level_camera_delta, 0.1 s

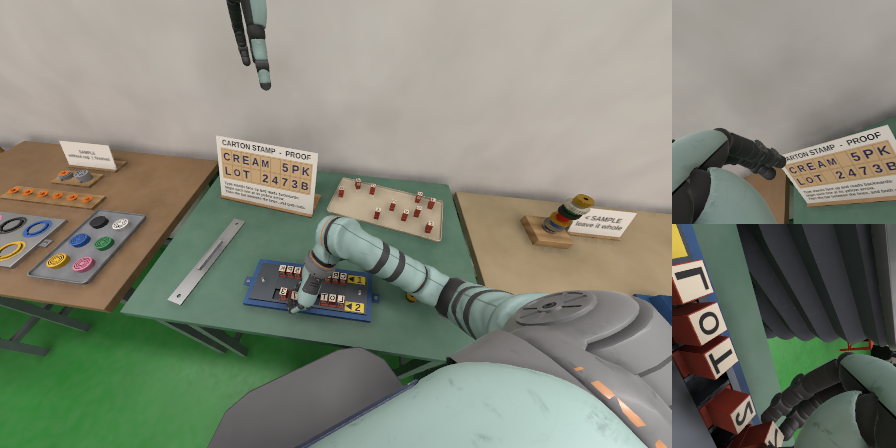R -81 518 203, -53 82 24, -16 18 -97, 13, tips 12 26 104, 21 51 106, 4 52 105. L -101 100 347, 0 100 0, 39 0 -92, 81, tips 13 10 103, 20 -89 104, 5 -89 105. Base. Head -23 47. Camera 571, 2 77 63, 100 -3 0

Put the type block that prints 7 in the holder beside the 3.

R496503503488497485487t503518494i499493498m500491496 L500500500i500500500m500500500 B500500500
